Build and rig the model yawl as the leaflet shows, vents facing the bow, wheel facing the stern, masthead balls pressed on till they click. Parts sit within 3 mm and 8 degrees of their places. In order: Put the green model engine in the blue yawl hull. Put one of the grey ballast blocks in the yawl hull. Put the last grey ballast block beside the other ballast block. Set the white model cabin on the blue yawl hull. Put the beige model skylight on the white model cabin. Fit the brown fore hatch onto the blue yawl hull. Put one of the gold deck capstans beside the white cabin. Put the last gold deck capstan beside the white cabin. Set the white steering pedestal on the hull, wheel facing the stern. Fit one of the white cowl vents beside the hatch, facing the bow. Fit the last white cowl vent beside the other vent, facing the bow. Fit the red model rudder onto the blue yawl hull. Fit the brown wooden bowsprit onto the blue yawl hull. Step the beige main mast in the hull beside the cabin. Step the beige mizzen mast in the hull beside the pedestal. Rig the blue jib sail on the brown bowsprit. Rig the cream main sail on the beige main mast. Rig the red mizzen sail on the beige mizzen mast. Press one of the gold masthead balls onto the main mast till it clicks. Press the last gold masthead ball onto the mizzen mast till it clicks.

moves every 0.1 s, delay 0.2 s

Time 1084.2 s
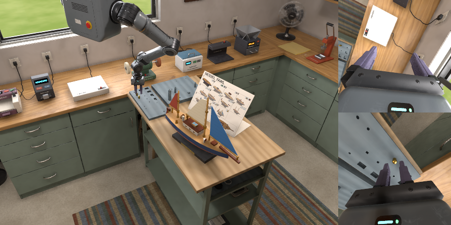C536 R438789696500600500400500505028e498681666 L336693786476594475433503574094e304578776

R501523500
R500519500
R500513500
R500506500501500500500
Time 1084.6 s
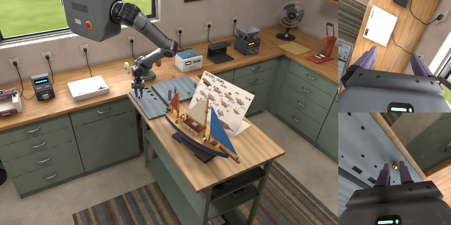C536 R439798696500600499400500505028e495684666 L336693786476594475433503574094e304578776

hold
R500500499
R501500500500500500472
hold
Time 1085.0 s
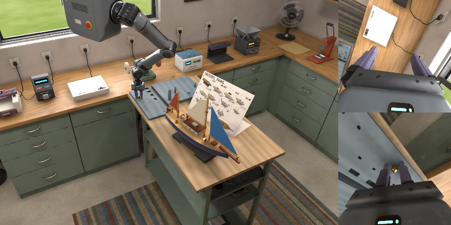C536 R438800696500600500400500505028e494685666 L336693786476594475433503574094e304578776

R500500500
hold
hold
hold
hold
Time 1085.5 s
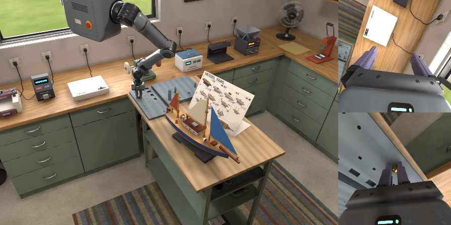C536 R439800696500600500400500505018e494685665 L336693786476594475433503574094e304578776

hold
R500494500e503496503
R500485500
R502474499
R504466495
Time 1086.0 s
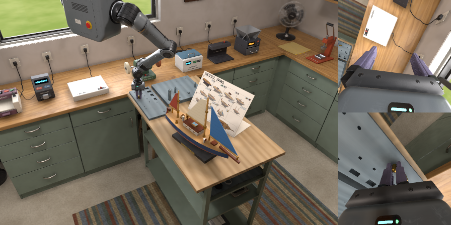C536 R438800695500600500400500505014e495685666 L336693786476594475433503574094e304578776

R514467483500499500500
R525471470e529475474
R531473463499498500500
R532473464499497500500
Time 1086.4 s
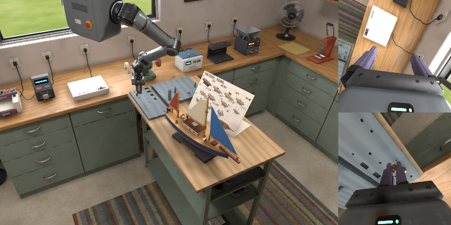C536 R440787694500600501400500504014e502679661 L336693786476594475433503574094e304578776

R532473464500497500500
R531472464500498500500
R531471464500498500500e516460451
R531470466500498500500
